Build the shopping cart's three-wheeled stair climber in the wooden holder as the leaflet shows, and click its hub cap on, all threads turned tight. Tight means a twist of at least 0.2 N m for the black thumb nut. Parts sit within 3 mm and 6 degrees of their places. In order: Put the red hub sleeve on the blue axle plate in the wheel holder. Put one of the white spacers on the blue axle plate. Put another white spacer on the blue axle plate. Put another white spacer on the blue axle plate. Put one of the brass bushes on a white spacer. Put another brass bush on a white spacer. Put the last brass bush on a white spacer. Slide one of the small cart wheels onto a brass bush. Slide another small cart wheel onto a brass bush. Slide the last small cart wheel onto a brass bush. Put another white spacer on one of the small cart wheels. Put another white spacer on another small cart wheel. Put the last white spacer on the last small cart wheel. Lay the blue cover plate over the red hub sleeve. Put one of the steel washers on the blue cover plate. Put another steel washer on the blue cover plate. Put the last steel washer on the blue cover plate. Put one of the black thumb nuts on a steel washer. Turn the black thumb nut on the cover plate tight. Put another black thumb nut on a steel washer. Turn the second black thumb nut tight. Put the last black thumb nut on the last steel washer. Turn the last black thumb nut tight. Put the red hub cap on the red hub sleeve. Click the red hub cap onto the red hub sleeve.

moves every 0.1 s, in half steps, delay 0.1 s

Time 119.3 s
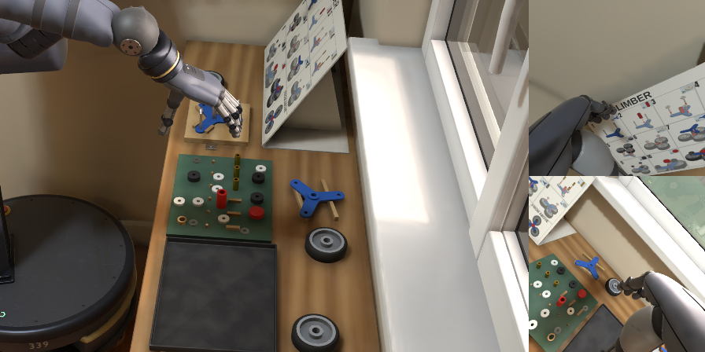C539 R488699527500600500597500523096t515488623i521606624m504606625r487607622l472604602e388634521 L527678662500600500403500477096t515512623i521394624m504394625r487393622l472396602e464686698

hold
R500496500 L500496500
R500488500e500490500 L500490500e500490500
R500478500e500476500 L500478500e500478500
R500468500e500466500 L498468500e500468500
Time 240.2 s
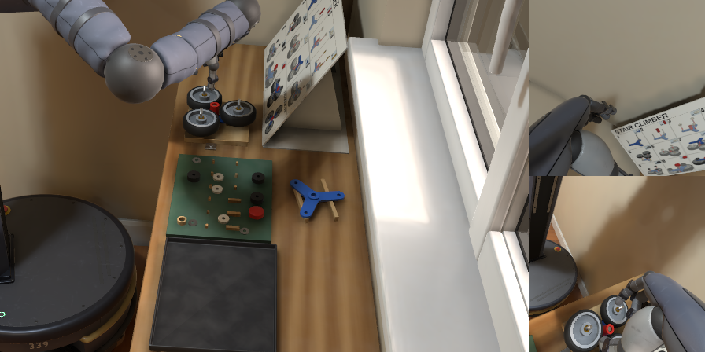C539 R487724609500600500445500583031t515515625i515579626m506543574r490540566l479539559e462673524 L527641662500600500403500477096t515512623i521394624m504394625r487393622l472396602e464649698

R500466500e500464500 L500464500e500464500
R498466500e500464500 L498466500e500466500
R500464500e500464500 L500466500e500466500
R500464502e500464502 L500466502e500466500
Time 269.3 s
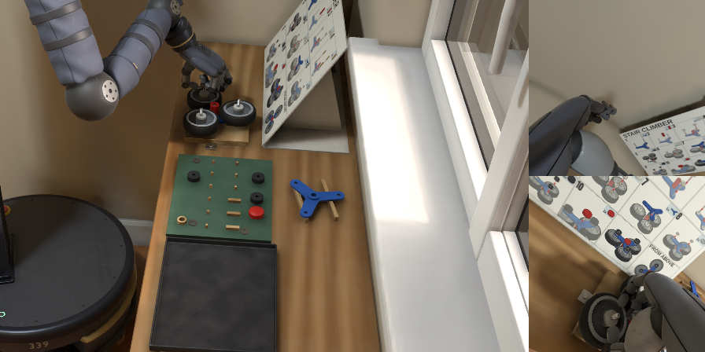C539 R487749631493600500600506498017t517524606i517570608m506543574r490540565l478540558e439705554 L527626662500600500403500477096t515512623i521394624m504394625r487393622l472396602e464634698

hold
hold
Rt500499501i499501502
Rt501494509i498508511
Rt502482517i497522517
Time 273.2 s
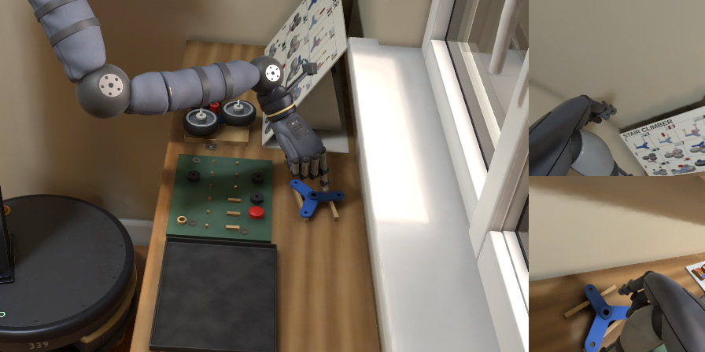C539 R542748560511599509565500424064t515493625i515600626m506544574r490540566l478539559e447693539 L527626662500600500403500477096t515512623i521394624m504394625r487393622l472396602e464634698

R501548508
R499554506
R500542502
R500524500
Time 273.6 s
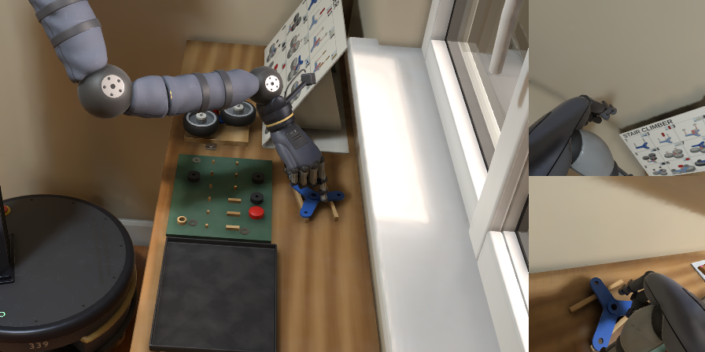C539 R542756561510599509565500424064t515493625i515600626m506544574r490540566l478539559e447695543 L527626662500600500403500477096t515512623i521394624m504394625r487393622l472396602e464634698

hold
hold
hold
Rt500504500i500497500
hold
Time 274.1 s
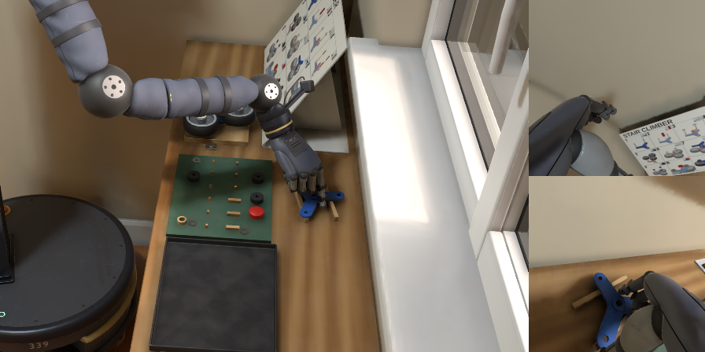C539 R542759561511599509565500424064t515493625i515600626m506544574r490540566l478539559e447696544 L527626662500600500403500477096t515512623i521394624m504394625r487393622l472396602e464634698

Ri500497500
Rt500503500i500497500
Rt500504500i500496500
hold
Rt500503500i500497500
hold
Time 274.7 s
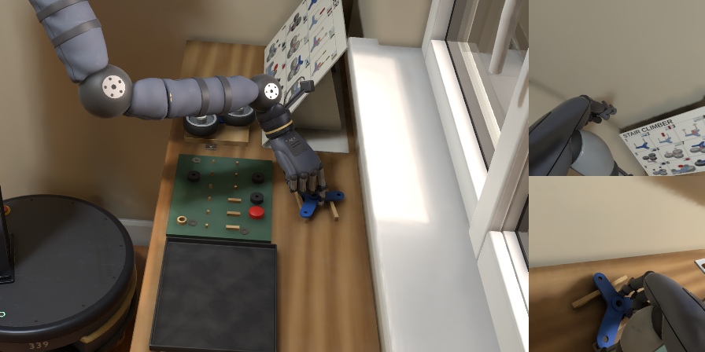C539 R542759561511599509565500424053t515500625i515593626m506544574r490540566l478539559e447696544 L527626662500600500403500477096t515512623i521394624m504394625r487393622l472396602e464634698

Rt500509501i500491501m500500498r500501498l500500498
Rt500516501i500485501m500500497r500500497l501500497
R500492500t501517501i501483501m500500497
R500480500t501517500i501483500m500500497r500500497l501501497
R491468507498496500500m500500497r500500497e497488480
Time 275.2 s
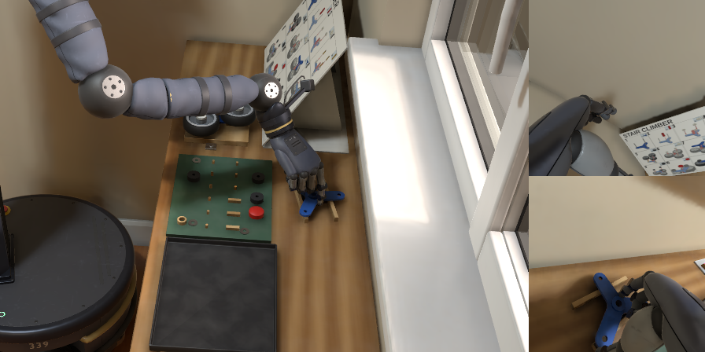C539 R542758561511599509565500424050t515502625i515591626m506544571r490540563l479539557e447696544 L527626662500600500403500477096t515512623i521394624m504394625r487393622l472396602e464634698

R474462518498486500500m500500497r500500497l500500498
R459466526498474500500t500517500m500500497r500500497l500500498
R450476531496468503500
R446482536496464503500m500500497r500501497l500501498
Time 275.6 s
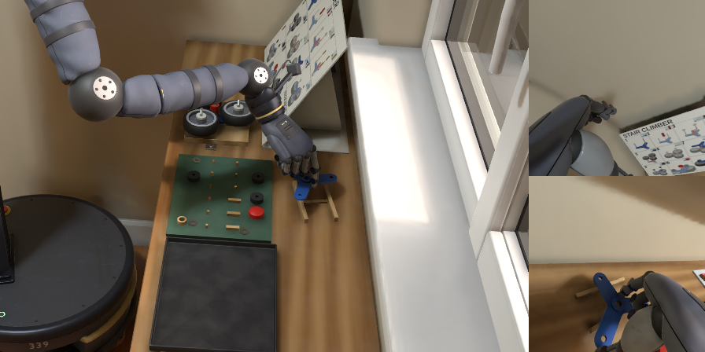C539 R536751565509599509574499433050t515502625i515590626m506544567r491540559l479540554e444693538 L527626662500600500403500477096t515512623i521394624m504394625r487393622l472396602e464634698

R446484536498464502500
R446486536498464502500m500500497
R446486536498464500500m500501498r499501499l500501499
R444486536498464500500
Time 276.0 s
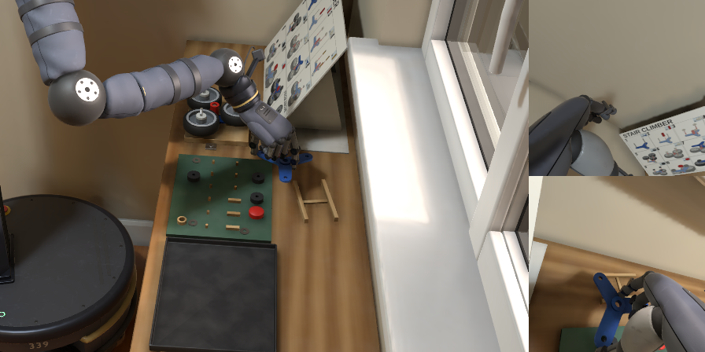C539 R524747573506599508589499455050t515502625i515590626m507544564r491541557l479541552e437690529 L527626662500600500403500477096t515512623i521394624m504394625r487393622l472396602e464634698

R444484536498464502500
R446484536498464502500r500502499
R448486535498464502500e492468469
R449486537500464502500
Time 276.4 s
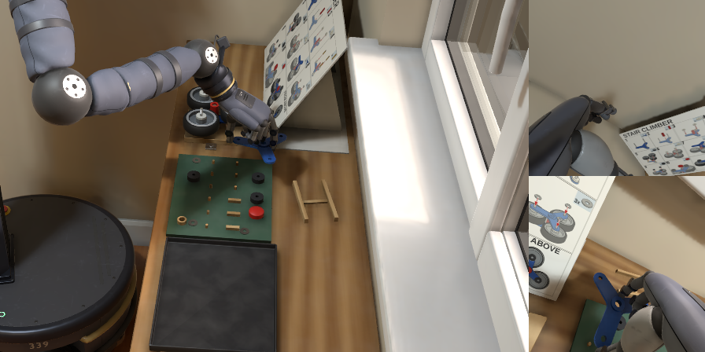C539 R512744580503600508598499480050t515502625i515590626m506545563r490543556l478541551e433685522 L527626662500600500403500477096t515512623i521394624m504394625r487393622l472396602e464634698

R450484535500464502500
R458486532500468502500
R473490524500476502500
R485492522500476502500
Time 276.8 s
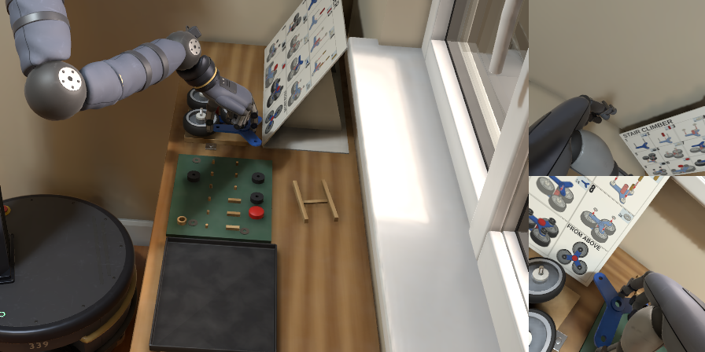C539 R503741588500600508600500505050t515502625i515590626m506545563r490543556l478541551e432679517 L527626662500600500403500477096t515512623i521394624m504394625r487393622l472396602e464634698

R487492526500472502500
R486490532502468502500
R487490536502464500500
R485490536502464500500
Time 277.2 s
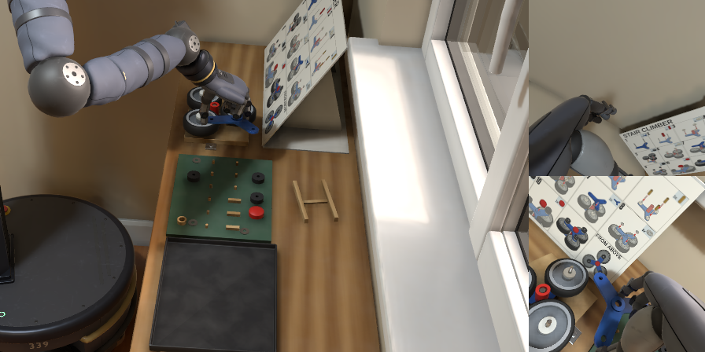C539 R500739594497600508597501526050t515502625i515590626m506545563r490543556l478541551e434677516 L527626662500600500403500477096t515512623i521394624m504394625r487393622l472396602e464634698

R485492534502464502500
R485492534500464502500
R487492534502464502500
R487490536502464502500
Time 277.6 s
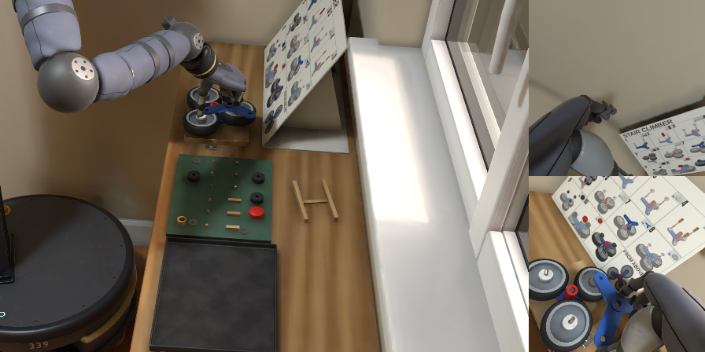C539 R496738601494600507586501551050t515502625i515590626m506545563r490543556l478541551e437675517 L527626662500600500403500477096t515512623i521394624m504394625r487393622l472396602e464634698

R487492534502464502500
R485492534504464501500
R485492534504466501500
R485490534504466501500
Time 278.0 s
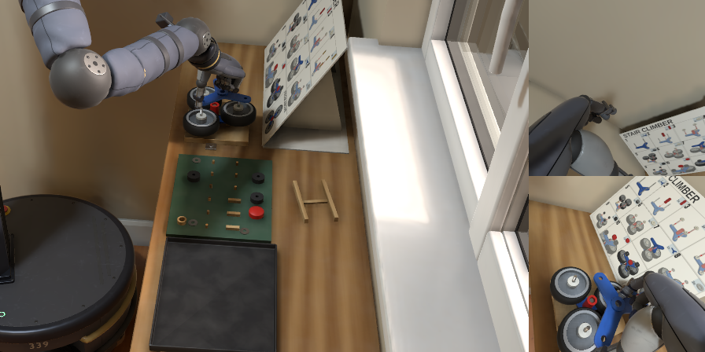C539 R493736608491599507569501572050t515502625i515590626m506545563r490543556l478541551e442673518 L527626662500600500403500477096t515512623i521394624m504394625r487393622l472396602e464634698

R486492532503466504500
R489494524502474502500
R496496513
hold
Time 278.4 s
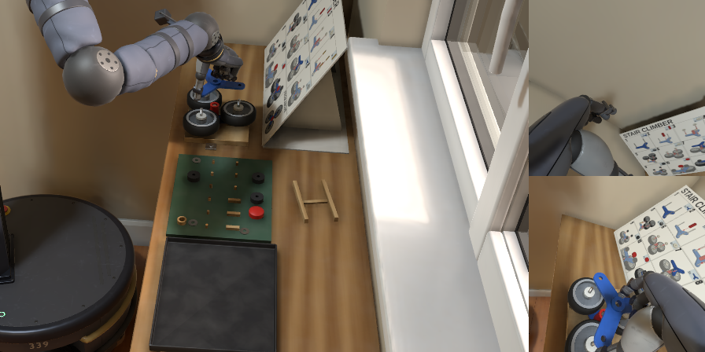C539 R491735614489599507553500585050t515502625i515590626m506545563r490543556l478541551e446674521 L528626662500600500403500477096t515512623i521394624m504394625r487393622l472396602e464634698

hold
R502516500502496502500
R504530499503492504500
R504536499503492504500
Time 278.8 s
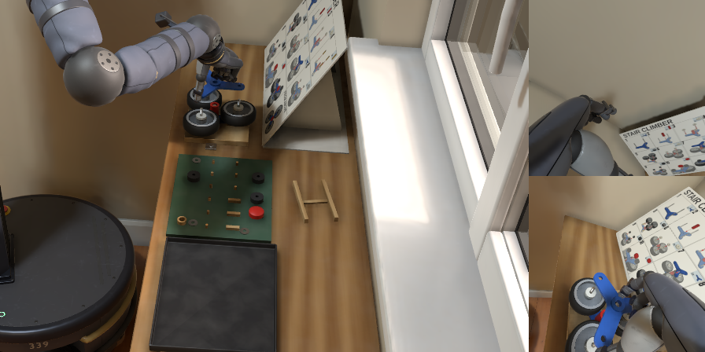C539 R491737615488599508551500586050t515502625i515590626m506545563r490543556l478541551e447674521 L527626662500600500403500477096t515512623i521394624m504394625r487393622l472396602e464634698

R504532499502494502500
R500526498500496500500
R500518498
R500516500
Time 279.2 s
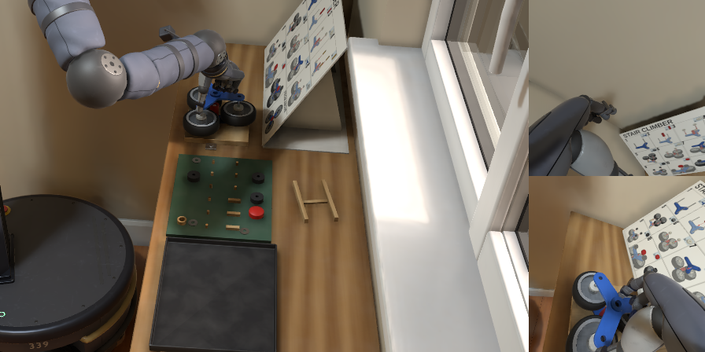C539 R491743614486599508547499588050t515502625i515590626m506545563r490543556l478541551e447676523 L527626662500600500403500477096t515512623i521394624m504394625r487393622l472396602e464634698

R500518500
R500520500
R500520502
hold
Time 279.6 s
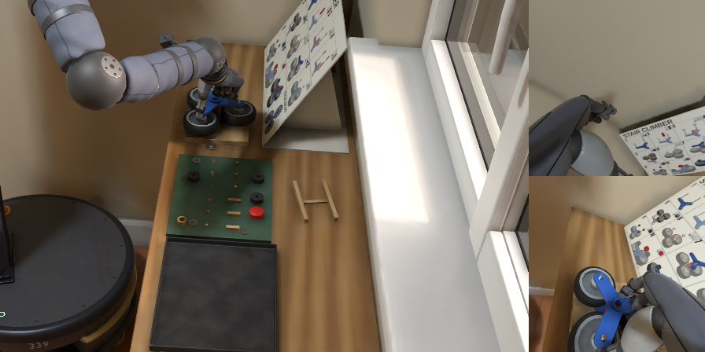C539 R491747614486599508547499588050t515502625i515590626m506545563r490543556l478541551e447678524 L527626662500600500403500477096t515512623i521394624m504394625r487393622l472396602e464634698

R498504500
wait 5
Rt500508500i500492500
Rt500499500i500499500
Rt500499500i500501500
Rt500498500i500503500
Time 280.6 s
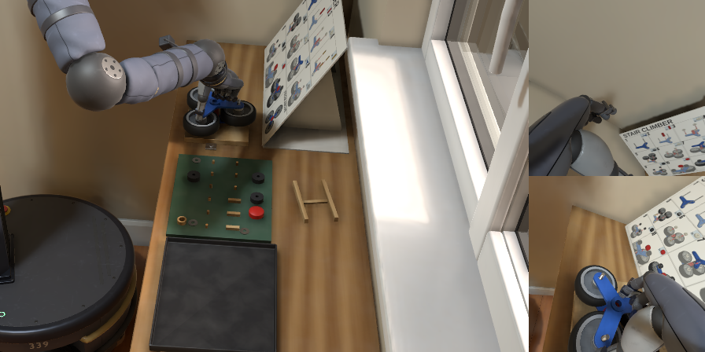C539 R491748614486599508547500588051t515501625i515591626m506545563r490543556l478541551e447679525 L527626662500600500403500477096t515512623i521394624m504394625r487393622l472396602e464634698

Rt500497500i500504500
hold
Rt500497500i500503500m500499503r500498502l500499501
Ri500503500m500500506r500497504l501497503
Rt500498500m500500506r500498507l501498505
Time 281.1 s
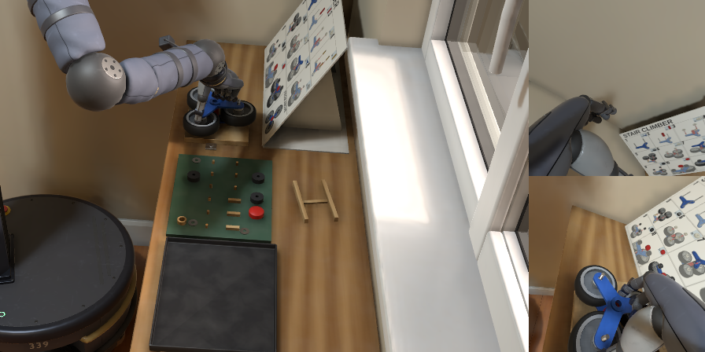C539 R491748614486599508548499588058t515497625i515596626m506545564r490543556l478541551e447679525 L527626662500600500403500477096t515512623i521394624m504394625r487393622l472396602e464634698

Rm500500506
R500492500i500501500m500499505r500500503l500500502
R500480500m500499504r500500502l500500502
R502472500r500500502
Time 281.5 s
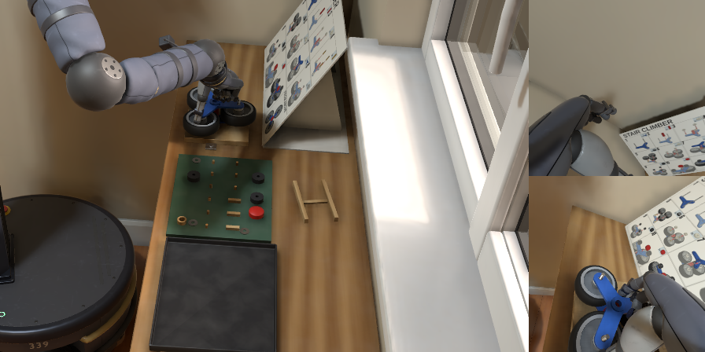C539 R491748614486599508547499588061t515495625i515598626m506544572r490541563l479539556e447678524 L527626662500600500403500477096t515512623i521394624m504394625r487393622l472396602e464634698

R500468500r500500502l500500502
R500474500r500500502
Rl500500502
hold
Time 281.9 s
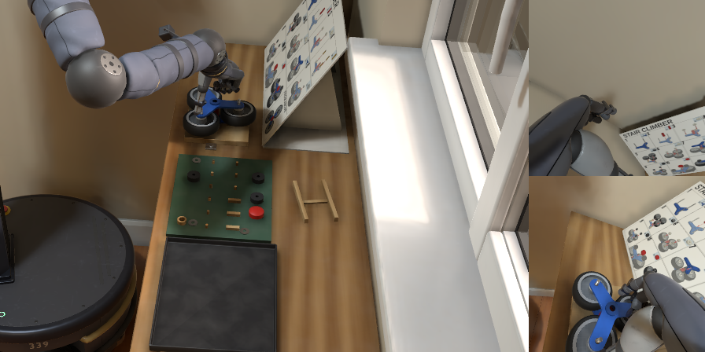C539 R491742614486599508547499588061t515495625i515599626m506543574r490540565l478539558e447676523 L527626662500600500403500477096t515512623i521394624m504394625r487393622l472396602e464634698

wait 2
Rt500498500i500502500
Rt500496499i500504499
Rt500494499i500505499
Rt500495499i500504499
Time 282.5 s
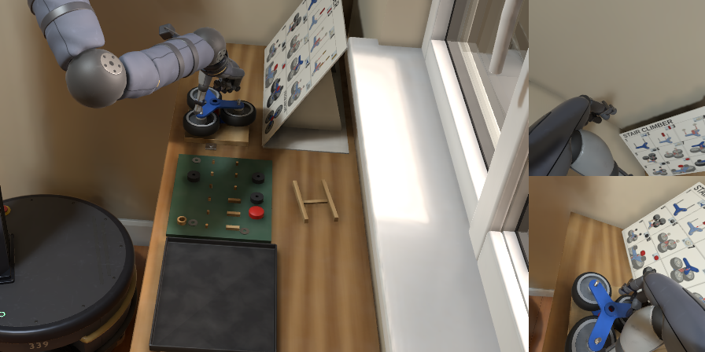C539 R491742614486599508547499588065t515492624i515602625m506543574r490541566l478539560e447676523 L527626662500600500403500477096t515512623i521394624m504394625r487393622l472396602e464634698

hold
hold
hold
hold
R497490496t500510501i500493501
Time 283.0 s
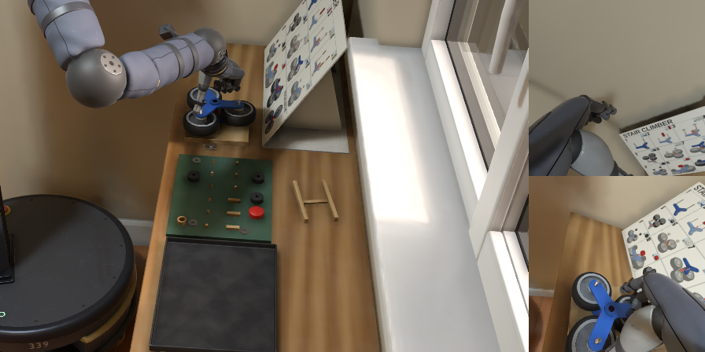C539 R491742614486599508547499588071t515488623i515605624m506543574r490541566l478539560e447676523 L527626662500600500403500477096t515512623i521394624m504394625r487393622l472396602e464634698

R496482488t500514501i500489501
R496490468497498496500t500514501i500486499
R491506451495498493500i500487492
R490514441495498493500i501485483
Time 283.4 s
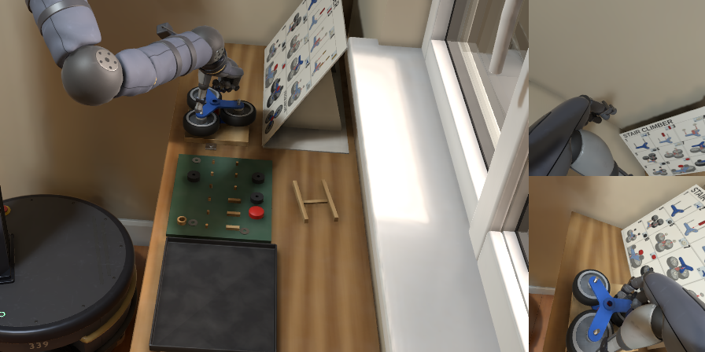C539 R491740610488599507547500588049t515503627i515590624m506543574r490541566l478539560e446673520 L527626662500600500403500477096t515512623i521394624m504394625r487393622l472396602e464634698

R490516439497498492500t500500497i501489485
R491514447497498492500t500505493i501490491
R491516451495498495500t501511485i501491498
R490530441495498493500t501511484i501495500
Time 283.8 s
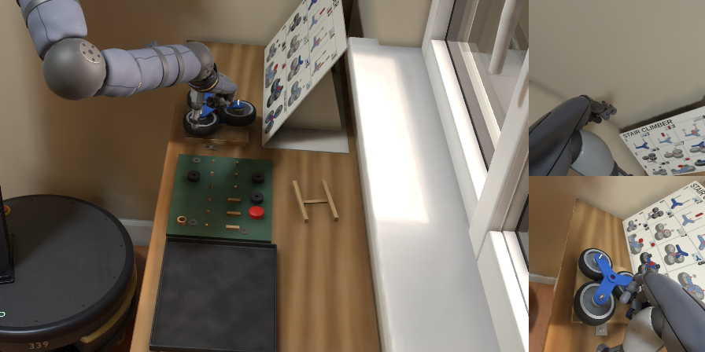C539 R489743597494600504546499589036t515508621i516574608m506543574r490541566l478539560e441666514 L527626662500600500403500477096t515512623i521394624m504394625r487393622l472396602e464634698

R488546429495498491500t501509488i501496500
R488554439495498493500t501509495i500498500
R493552461497498494500t500504499i500498500
R498534482t500505499i501492497m500500499r500500499l501500499
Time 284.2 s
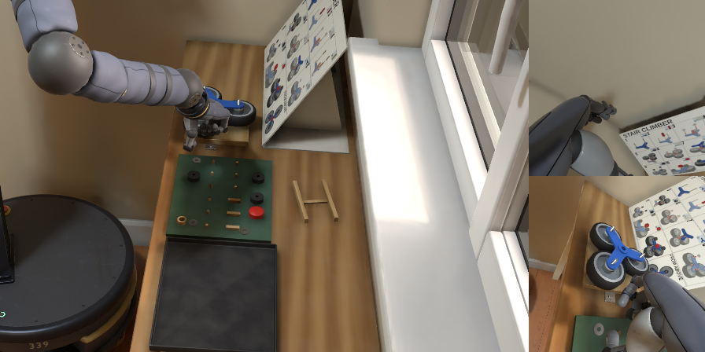C539 R487753585499600500544500590020t517521606i517569608m506543574r490541566l478539560e437662510 L527626662500600500403500477096t515512623i521394624m504394625r487393622l472396602e464634698

Rt500499500i500499500m500500501r500499500l501500500
Rt500502499i500499499m500500501
Rt500502500i499504501r500500501
R500502500
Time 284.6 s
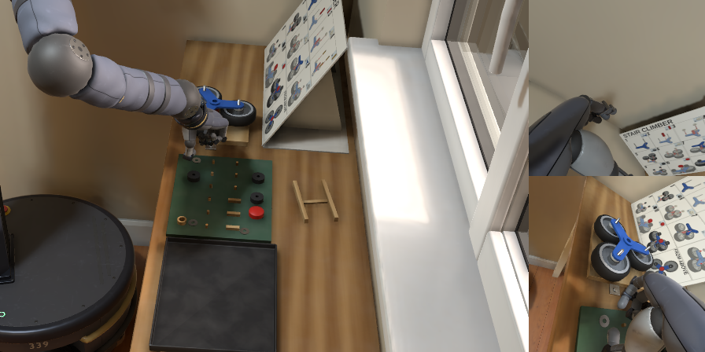C539 R487755583500600500544500590016t516523606i517566607m506543574r490540566l479539560e436663510 L527626662500600500403500477096t515512623i521394624m504394625r487393622l472396602e464634698

R500520500
R498538500t501500500
R498540502
R500528500
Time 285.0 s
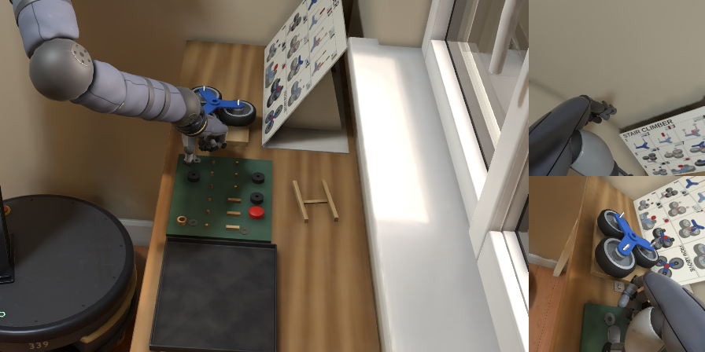C539 R487761583500600500544500590015t517525606i517568607m506543575r490540566l479539560e436666511 L527626662500600500403500477096t515512623i521394624m504394625r487393622l472396602e464634698

R500514500
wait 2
Ri500500501
Rt500504500i500497501
Ri500496501
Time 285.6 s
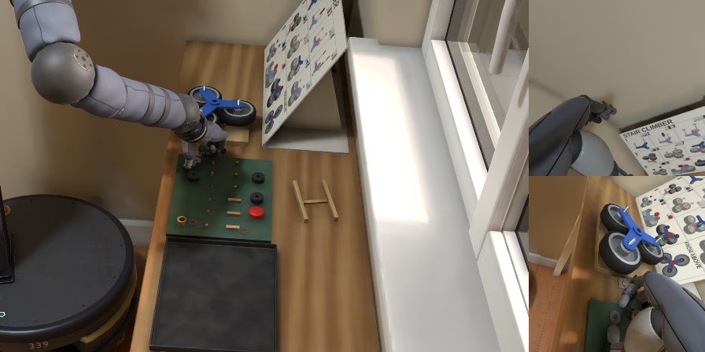C539 R487763583500600500544500590015t517525606i517568607m506543575r490540566l479539560e436668513 L527626662500600500403500477096t515512623i521394624m504394625r487393622l472396602e464634698

Rt500504500i500495500
Rt500503500i501495500
Ri501495500
Rt500502500i500495500
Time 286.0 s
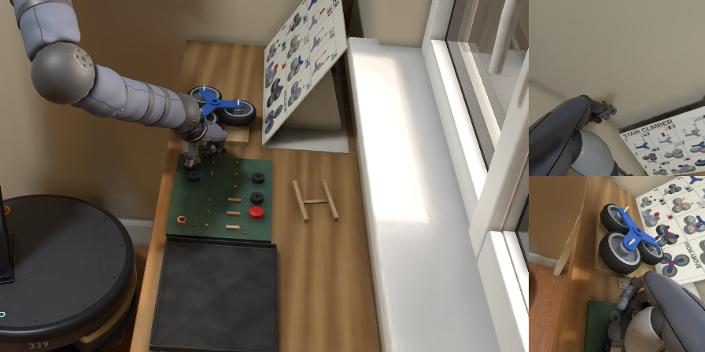C539 R487763583500600500544500590008t517530606i518563607m506543575r490540566l479539560e436668513 L527626662500600500403500477096t515512623i521394624m504394625r487393622l472396602e464634698

Rt500502500i500496500
Rt500503500i500496500
Rt500499500i500499500
Rt500502499i500497499m500500498r500500498l500500498
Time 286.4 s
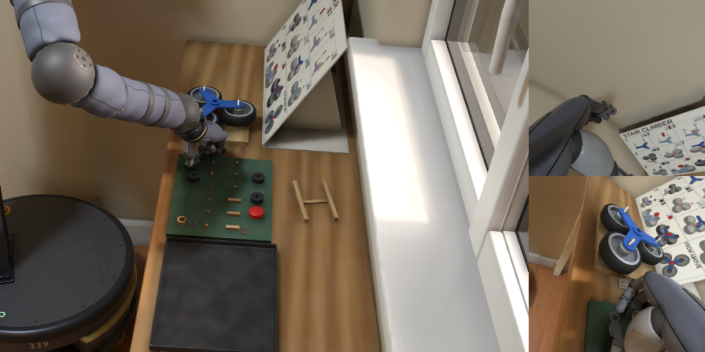C539 R487763583500600500544500590004t517532607i518559608m507543575r490540566l479539560e436668513 L527626662500600500403500477096t515512623i521394624m504394625r487393622l472396602e464634698

Rt501503498m500500497r500500497l500500497
R500492500i501497499m500500497r500500497
R500484500m500500497r500500497l501500497
R500470502t500503499i501495498m500500497r500500497
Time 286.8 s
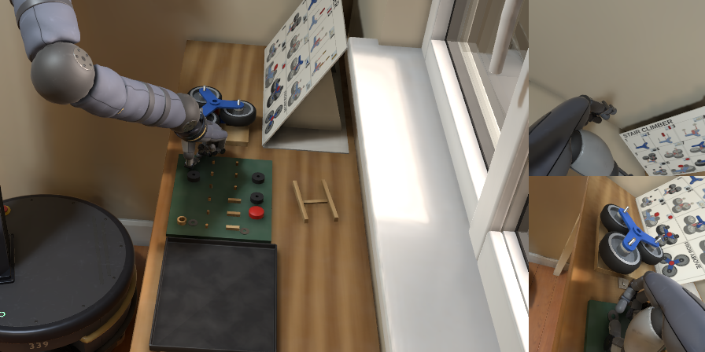C539 R487763583500600500544500590003t518532606i518559608m507544572r490540564l479539557e436668512 L527626662500600500403500477096t515512623i521394624m504394625r487393622l472396602e464634698

R501460504m500500497r500500497l500501498
R499460510500496500500m500500497l500501498
R500468514500494500500
R500474516500492500500m500501498r500501498
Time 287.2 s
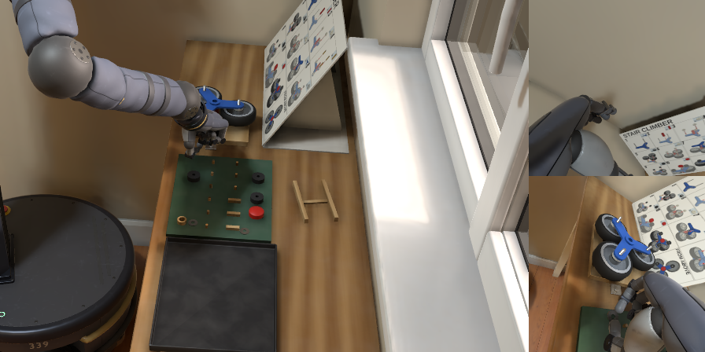C539 R487756584500600500543500590003t518532607i518559608m507544568r490540560l479540554e436664510 L527626662500600500403500477096t515512623i521394624m504394625r487393622l472396602e464634698

R501476520500490500500m500501498l500501499
R502474526500488500500
R501470534500484500500r499501499e519500507
R501472536500482500500
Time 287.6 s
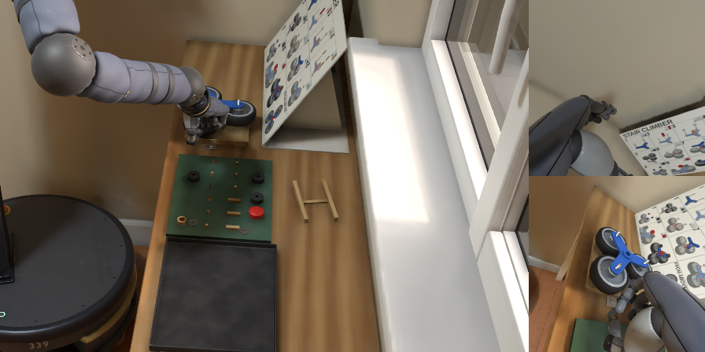C539 R487750588500600500537500593004t518532607i518559608m507545566r491541559l479541553e438663511 L527626662500600500403500477096t515512623i521394624m504394625r487393622l472396602e464634698

R501476540500480500500
R501476552500474502500
R501474564500470502500
R501478564500468500500
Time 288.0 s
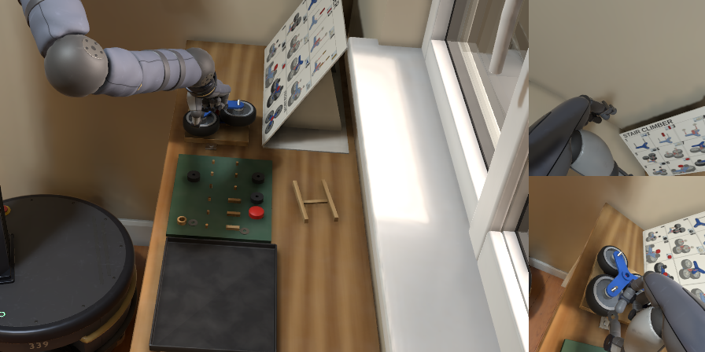C539 R487745597500600500521500598004t518532607i518559608m507545565r490541558l478541553e443665514 L527626662500600500403500477096t515512623i521394624m504394625r487393622l472396602e464634698

R502482556500472500500
R501490534500484500500
hold
hold
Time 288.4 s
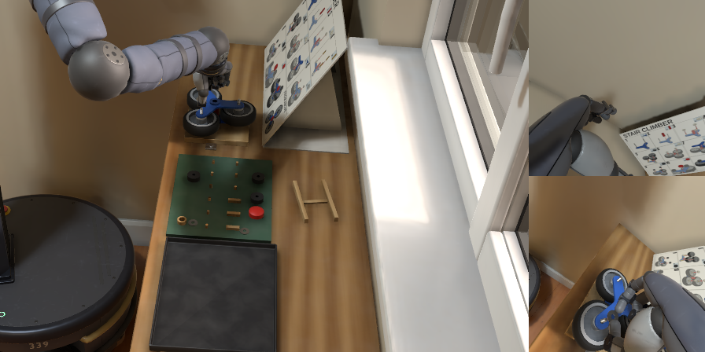C539 R488741609500600500503500600004t518532607i518559608m507545565r490541558l478541553e449671521 L528626663500600500403500477096t515512623i521394624m504394625r487393622l472396602e464634698

hold
hold
hold
R504518501
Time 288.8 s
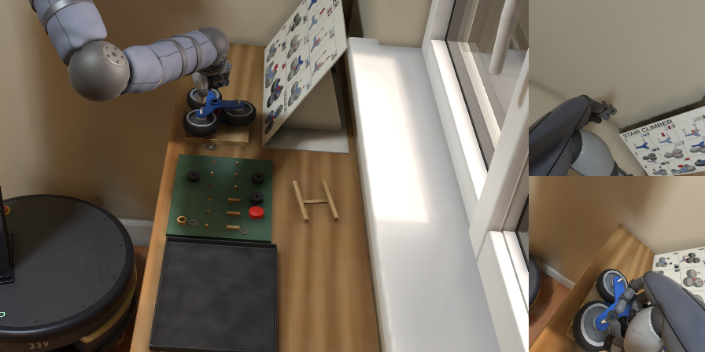C539 R487741609500600500503500600004t518532607i518559608m507545565r490541558l478541553e449671521 L527626662500600500403500477096t515512623i521394624m504394625r487393622l472396602e464634698

R506534503
R503534504
R500526502
R500522500
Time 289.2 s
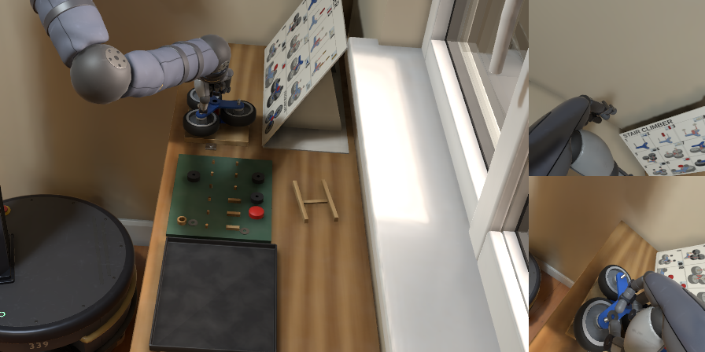C539 R488746609500600500503500600004t518532607i518559608m507545565r490541558l478541553e449674522 L527626662500600500403500477096t515512623i521394624m504394625r487393622l472396602e464634698

R500518500
R500510500
hold
R500500500
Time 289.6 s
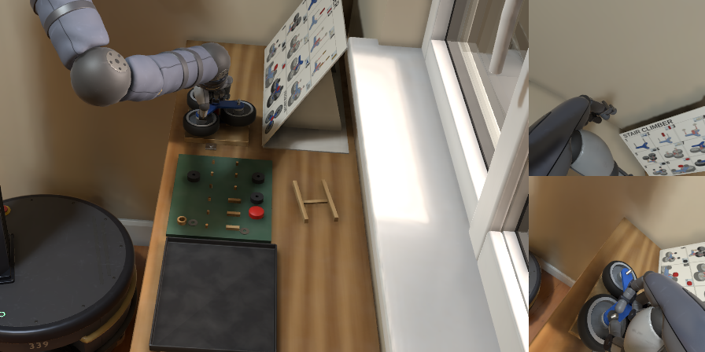C539 R488750609500600500503500600004t518532607i518559608m507545565r490541558l478541553e449675523 L527626662500600500403500477096t515512623i521394624m504394625r487393622l472396602e464634698

Rt499503498
Rt499502498i500497498
Rt500501499i500499499
Rt500499500i500501500
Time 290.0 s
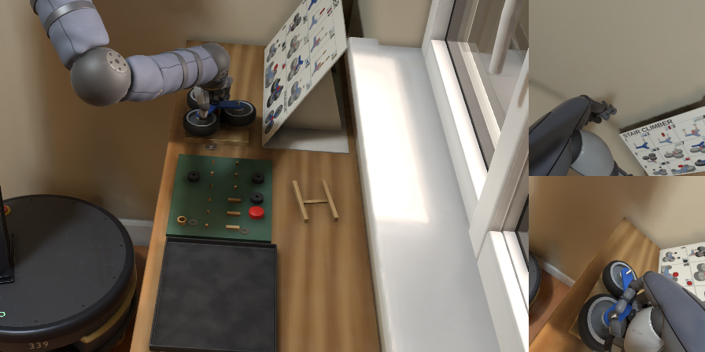C539 R488750609500600500503500600004t517532607i518559608m507545565r490541558l478541553e449675523 L527626662500600500403500477096t515512623i521394624m504394625r487393622l472396602e464634698

Rt501497500i500502500
Rt501496500i500504500
Rt500492500i499509500m500499503r500500502l500500502
Rt499495500m500499505r500499504
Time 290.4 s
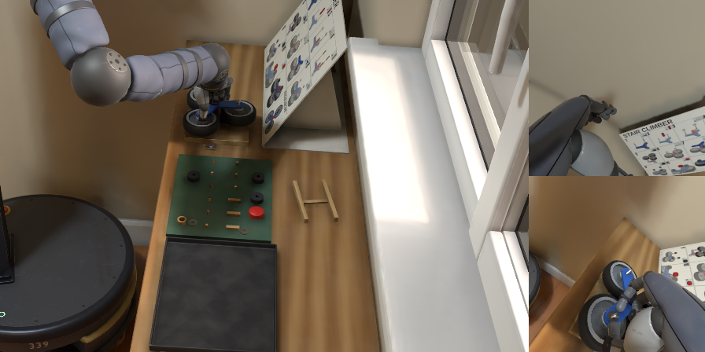C539 R488750609500600500503500600009t518529607i518562608m507545565r490541558l478541553e449675523 L527626662500600500403500477096t515512623i521394624m504394625r487393622l472396602e464634698

Rm500500506r500500504l501497503
Rm500500505r500500504l501498503
Rm500500504r500500502l500499504
R500496500r500500502
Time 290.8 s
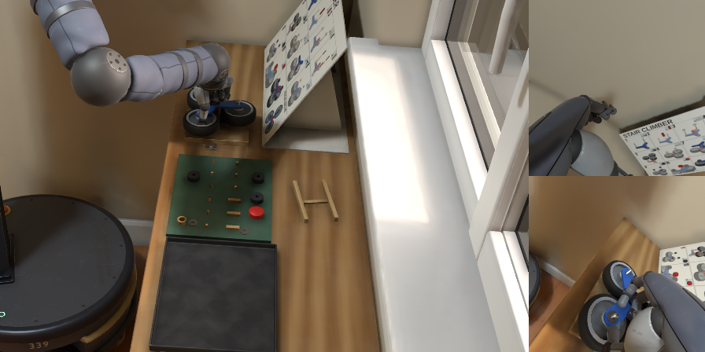C539 R488750609500600500503500600016t517525607i517568608m507544572r490541563l479539557e449675523 L527626662500600500403500477096t515512623i521394624m504394625r487393622l472396602e464634698

R499478494r500500502l500500502
R500460486
R501466476r500499501
R499486466
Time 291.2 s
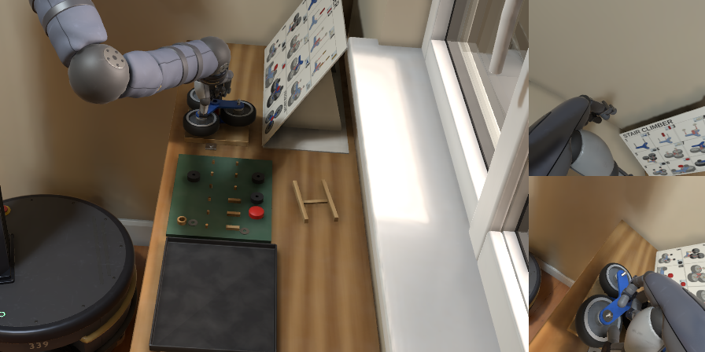C539 R488744607500600500503500600016t517525607i517569608m507544574r490541565l478539559e448673521 L527626662500600500403500477096t515512623i521394624m504394625r487393622l472396602e464634698

R497500452
R499506437
R499512419
R499514405
